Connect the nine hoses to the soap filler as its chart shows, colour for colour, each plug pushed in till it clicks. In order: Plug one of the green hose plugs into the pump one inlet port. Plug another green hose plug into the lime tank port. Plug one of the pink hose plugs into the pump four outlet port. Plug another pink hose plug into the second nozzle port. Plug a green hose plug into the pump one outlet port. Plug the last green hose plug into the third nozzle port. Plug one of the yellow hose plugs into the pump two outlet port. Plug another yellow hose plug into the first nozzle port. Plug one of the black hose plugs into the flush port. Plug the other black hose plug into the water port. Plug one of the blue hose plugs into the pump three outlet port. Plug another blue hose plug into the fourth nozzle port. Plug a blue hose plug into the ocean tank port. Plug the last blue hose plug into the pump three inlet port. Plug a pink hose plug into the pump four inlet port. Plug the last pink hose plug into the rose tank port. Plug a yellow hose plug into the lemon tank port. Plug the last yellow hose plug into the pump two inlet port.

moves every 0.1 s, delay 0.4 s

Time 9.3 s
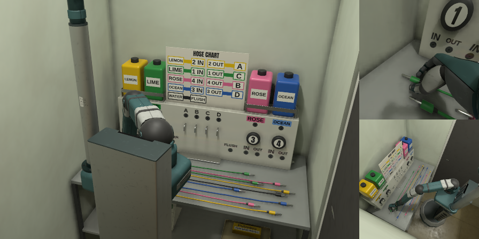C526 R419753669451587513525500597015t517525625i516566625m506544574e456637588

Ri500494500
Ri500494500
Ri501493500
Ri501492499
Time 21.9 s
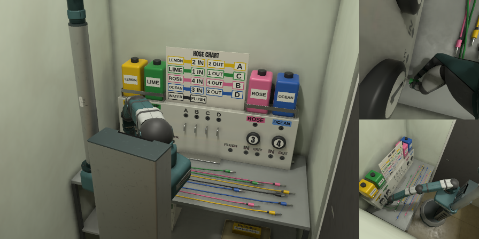C526 R429739690451555567549581468005t517529624i517552625m506546563e460643588

R502497500
R502498502
R502498504500501500500
R503498505
R502499505
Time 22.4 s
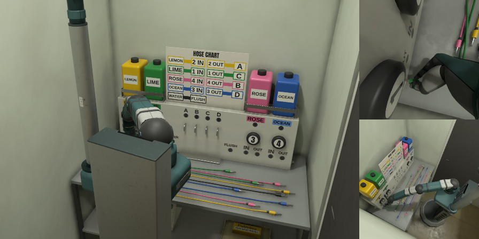C526 R429739690451555567548582468005t518529624i517552625m506546563e460641588

hold
hold
hold
R501498501t505518495i503483493
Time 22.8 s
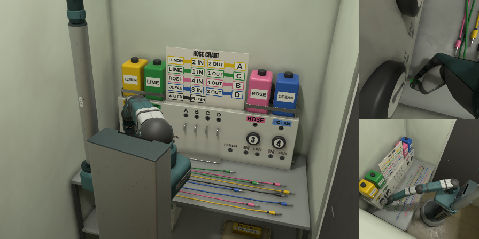C526 R429738690451556567549581468004t516530624i517552625m506546563e460643588

R500498499t501500500i500499500
R499499498t500498500i499502500
R498500497501500500500t498486501i498518501m500499503
R498500499505500501500t498493501i498516501m500498507
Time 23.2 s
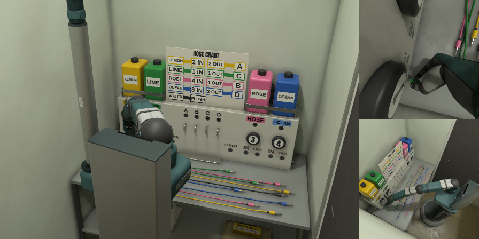C526 R429738690451556567548581468005t516529624i517552626m506546563e460642588

R498502499509501503500t498499500m500499504
R497503499511501504500t499503500i499505500m500499506
R497502498511501504500m500501504
R497502498511501504500
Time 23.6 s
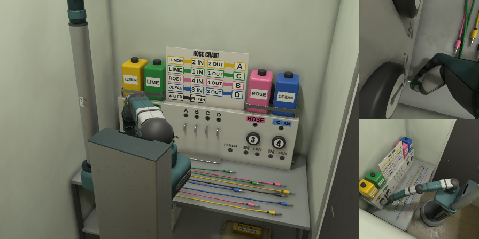C526 R429738690451553569547583470013t516525624i516560625m506544566e460639589

R497501498511501504500m500500502
R498501499507500503500m500500502
R499500499503500501500
Rm500500502
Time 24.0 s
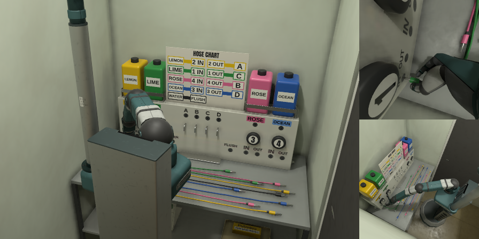C526 R427739689449539577542589483013t515528624i515566625m506544571e459635589

hold
R500501500t500504500i500496500
R499503500
R497505500i500496500
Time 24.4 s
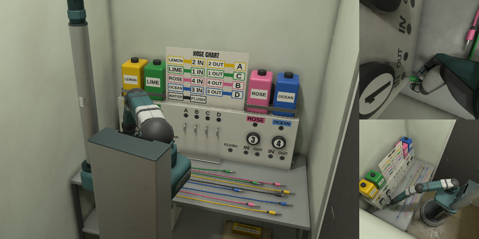C526 R427739689448533579540591488012t515528624i515566625m506544574e459634589

R497504500t499503500i500495500
Rt499503500i500495500
R500499500t500503500i501495500
R501498501t501506498i501493497
R502497501t502521492i504479490m500500497
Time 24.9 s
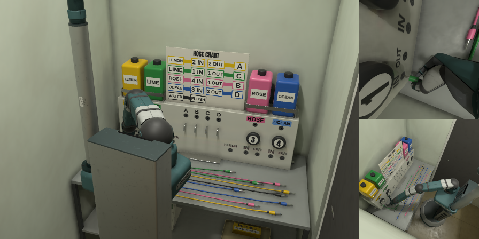C526 R426740689448533579540591488007t516531624i515562625m507544574e458636588

R502496501t504534483i507467481
R502496502t505537481i508465480m500500497
R502497503t505534482m500500497
R505497503t506529484m500500497
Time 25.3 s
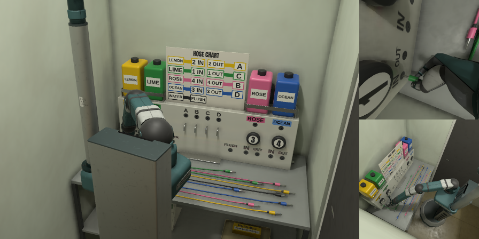C526 R426740689448533579540591488004t515533624i516558625m506544574e458636588

R507497503t506529485m500500497
R507497503i507470482m500500497
hold
Rt508530484i507469482m500500497
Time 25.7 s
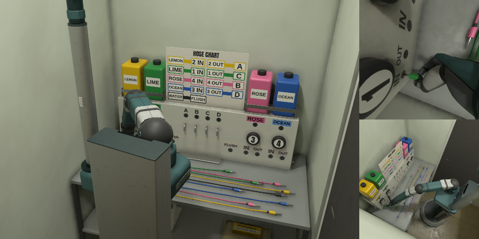C526 R425740690448533579540591488000t513541621i517552623m507544570e458636588

hold
hold
Rt508532483i507468480m500500498
hold
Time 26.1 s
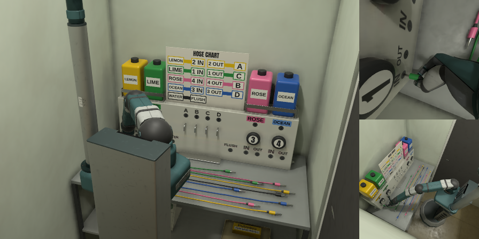C526 R426740690448533579540591488000t512541621i517552623m507545567e458637588

R506496502t508530485i507469481
R505496499t506519492i504481490m500499501
R505496497501500500500t504499500i500501499m500498506
Rt503488502i498513501m500496507
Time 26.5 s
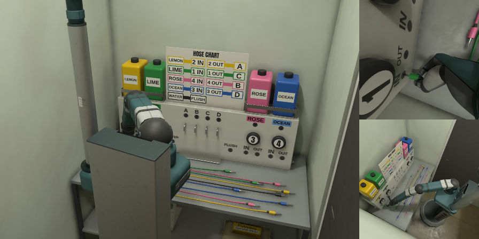C526 R426740690448533579540591488000t512541621i517551624m507546564e458637588

R504497498t504487502i499514501m500499508
Rt504488502i499512501m499500507
Rt502494501m500500503
R497500499t500499500i500501500m500500501
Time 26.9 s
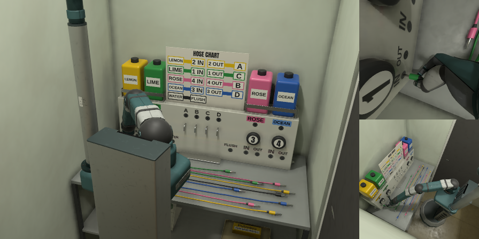C526 R426739690448533579540591488000t512536623i516557624m507544569e459635589

R497500498501500501500t499502500i500498500
R499501498503504504500
R500502499504507507500
R500502499505508509500
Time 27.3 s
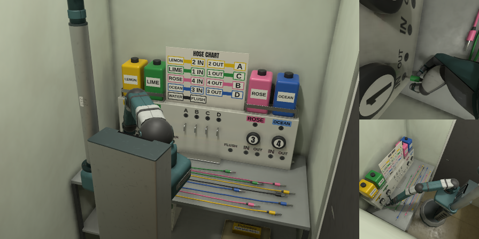C526 R427739689448533579540591489015t516526624i515568625m506543575e459635589

R501502499506508509500
R501502498506508510500
R500502499505507509500
R500501499
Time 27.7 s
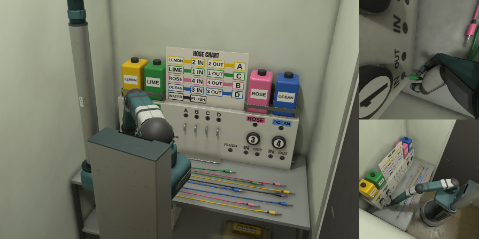C526 R426739689452524584531594490012t515528624i515566625m506543575e458635588

hold
hold
hold
R500502500t500504500i500495500
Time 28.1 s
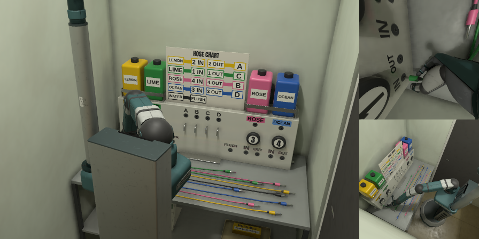C526 R427740689457514589520598494012t515528624i515566625m507543575e458637588

R500503500500500501500
Rt500504500i500495500
Rt500504500i500495500
R500499501500500500500t500504500i501495500
R500498501t500502500i500499500
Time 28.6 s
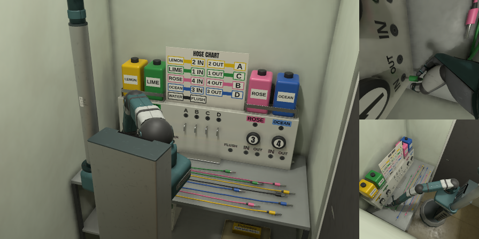C526 R427740689457514589520598494009t515529624i515564626m507543575e458637588

R500497501t501514495i502485494m500500498
R500496501t503528488i505472486m500500497
R501497502t505538480i508463478m500500497
R501498504i508463478m500500497
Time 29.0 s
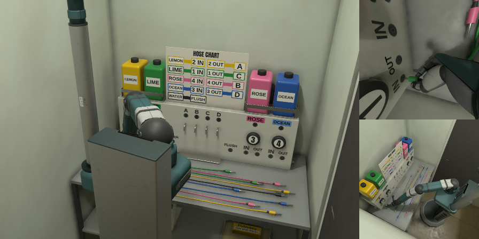C526 R427740689458514590519598494004t515533625i516560626m506543575e458638588

R502499504m500500497
R503499505m500500497
Ri508463478m500500497
R502498504
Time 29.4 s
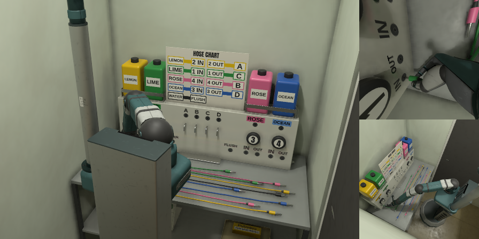C526 R426739689458514590519598494000t515535624i516558625m507543572e458637588

Rt506536481i508462478m500500497
R502498504
Rm500500497
R500497503
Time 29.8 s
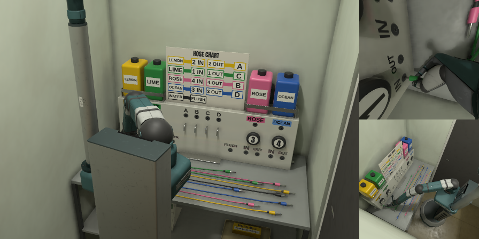C526 R427739689458514590520598494000t514536623i516558625m507544568e458637588

R498496503m500500497
R499496504
R501497506
R502497507501500499500
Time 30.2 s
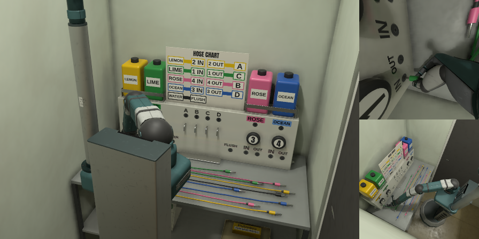C526 R427739689458514590519598494000t514536623i516559625m507544565e458637588

R502497507
hold
R502497506501500500500
hold
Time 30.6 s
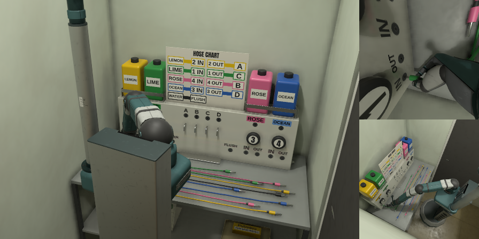C526 R426739690458515589520598493000t514537623i516559625m507544563e458638588

hold
hold
hold
R507497501
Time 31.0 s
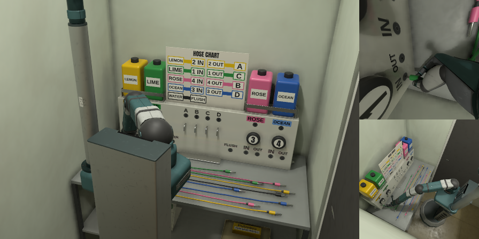C526 R426739691457515589520598494000t513541622i516556625m507544563e457638588

Rt507529484i507467479m500501501
R506497498t506520491i505476487m500500503
R506497496t504501499i501495497m500499504
R505497496t503487503i499509501m499498509
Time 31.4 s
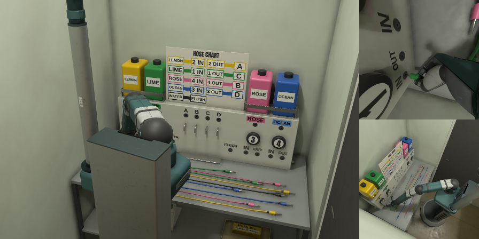C526 R425739691457515589520598494000t512543621i516554624m507544562e457639588

Rt504485503i499511501m499500511
R504498497t504485503i499510501m499501510
Rt501493501i499506500
R499501499t500499500
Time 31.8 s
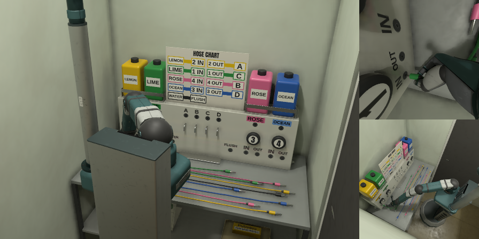C526 R425739691457514589520598494000t513539622i516558625m507543565e457637588

R499500498i500499500
R500501497500500500500i500497500
R502503496
R502503497500501501500i500497500
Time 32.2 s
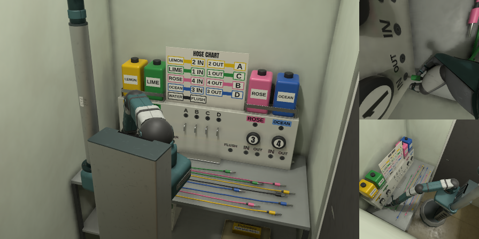C526 R426738690457514589520598494015t516527625i515569626m506544575e458637588

R502501499
hold
hold
Ri500499499
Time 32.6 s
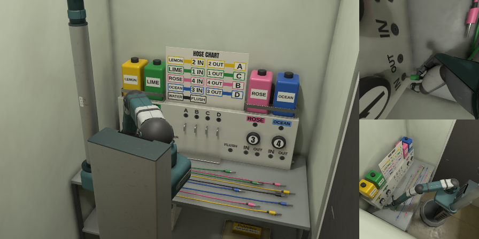C526 R427739689458514590519598494013t516528624i515567626m506544575e457636588

Rt499505500i500497499
R500502498i500498500
R500503497i500499500
Rt500504500i500501500
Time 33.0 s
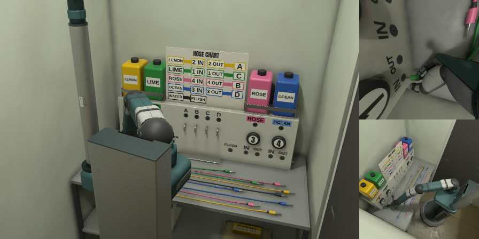C526 R427739689458513590519598494012t516528624i515566626m506544575e458637588

Rt500504500
R500499501t500504500
R500498501t500504500
R500497501t500505500m500500499
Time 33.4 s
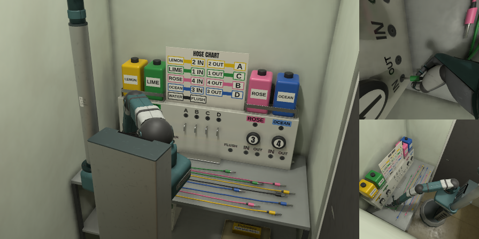C526 R427740688458513590519598494007t515533624i515565626m506544575e457637588

R500496501t501504499i501494499
R500497503t502519492i503479493m500500497
R501499504t505532483i506465484m500500497
R502500504t506537479i507462480m500500497
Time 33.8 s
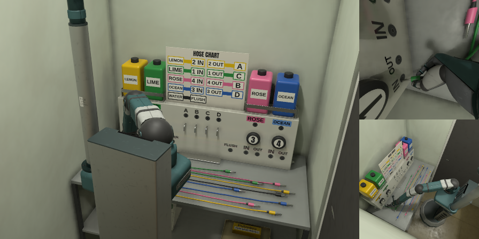C526 R427740688458513590519598494004t515537625i515567626m506544575e457637588

Rm500500497
Rm500500497
R500499502m500500497
Rm500500497
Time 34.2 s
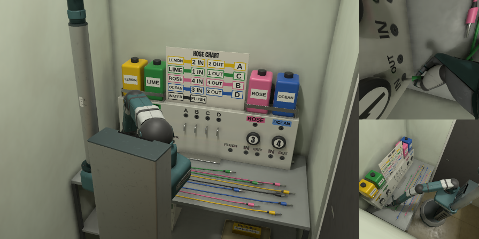C526 R427739689458514590519598494000t513540623i516564625m506544572e458637588

hold
Rt511535481i506465481m500500497
hold
Rm500500497
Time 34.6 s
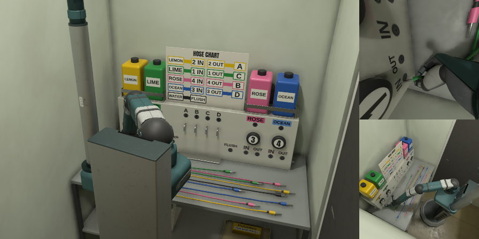C526 R427739690458513590519598494000t508541622i517561624m506544568e458637588

hold
Rt520535482i505472483m500501497
hold
Rt522522489i502491494
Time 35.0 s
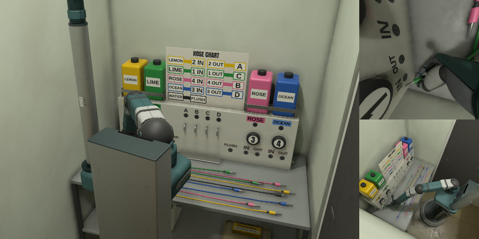C526 R427739690458513590519598494000t499542621i518553623m506545565e458637588

Rt510515492i499502503
Rt506481511i494527516m500496508
Ri495523515m500496511
Rt506484508
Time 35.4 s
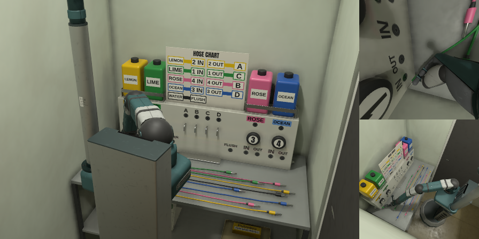C526 R427739690458513590519598494000t509560614i522530609m506548563e458637588

Rt506491504i498510506m500499506
Rt507495502i498509503m500500501
Rt506495503i499509504m500500498
Rm500500497
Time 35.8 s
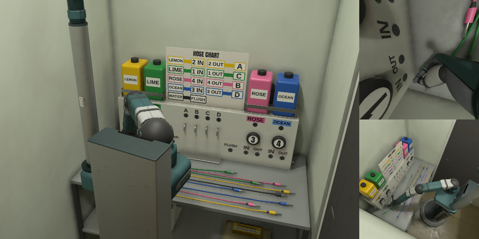C526 R427739690458513590519598494000t508552620i519541620m506544572e458637588

Rt506496502i500509504m500500497
R501500501500500499500i500507503
R501499504m500499497
R501499504t505496502i501507503
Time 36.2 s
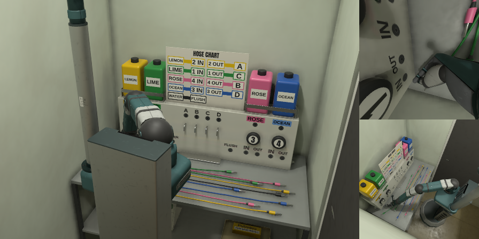C526 R427739690458513590519598494000t508551621i519542622m506544572e458637588

Rt504493503i500509503
Rt504492503i501508503m500500502
Rt503494502m500500503
Rt503498501i502502501m500500502
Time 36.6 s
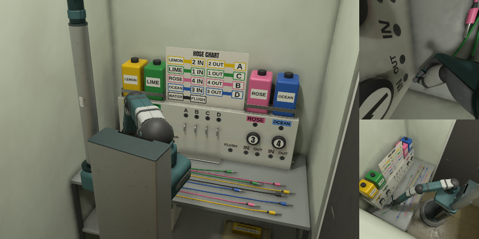C526 R427739691458514590520598494000t509551621i519543623m506544569e458638588

Rt503495501i502504501m500500501
Rt503487502i501511503m500500502
Rt502481501i499519503m500500503
Rt502483501i499517502
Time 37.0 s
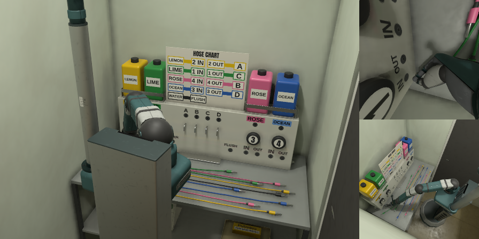C526 R427739691458514590520598494000t509548621i520547624m506544571e458638588

Ri498510500
Rt501496501
Rt502498501
Ri499500499
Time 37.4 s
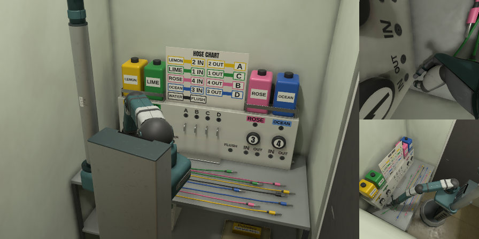C526 R427739691458514590520598494005t511532623i520561627m506544574e458638588

Ri498500499
hold
Rt501501501i498500500
Ri498500500
Rt502501501
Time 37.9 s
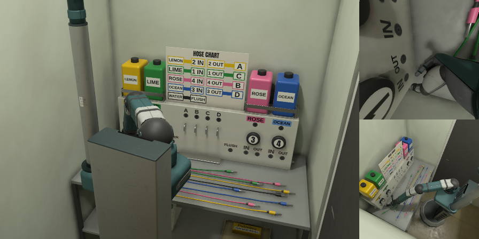C526 R427739691458514590520598494012t513527624i518565626m506544574e458638588

Rt501500500
R500500499500500500500
R500500498i499500500
R499501495
R499501492501500501500
R499501493
hold
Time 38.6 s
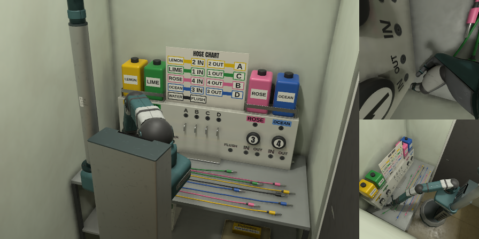C526 R427739691458514590520598494012t515528624i516566626m506544574e458638588

hold
hold
R500500499t500490500i500510500
R500500498
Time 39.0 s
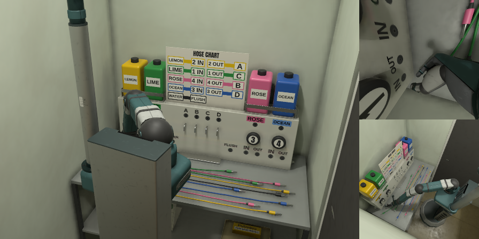C526 R427739688458513590519598495012t515528624i515566626m506544574e458636588

R500500498
R502500498499500499500
R508498493498496495500
R516497487498492489500
R524496483497489485500
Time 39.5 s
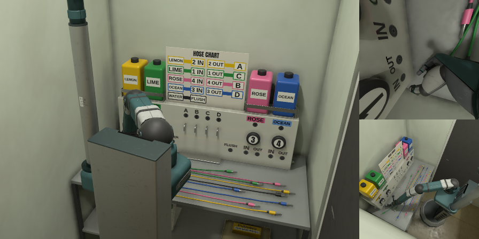C526 R427739688458513590519598495025t515519624i515575626m506544574e457636588

R530497482497487483500
R536496480497486481500
R541496478496484480500
R547496476496482479500
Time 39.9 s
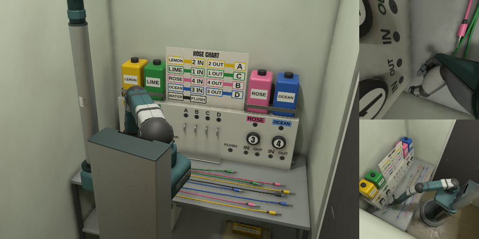C526 R432739683452521585532595495027t515518624i515576626m506544574e460629589

R551496476496480478500
R553496476496479478500
R554496476495479479500
R555496477496479480500
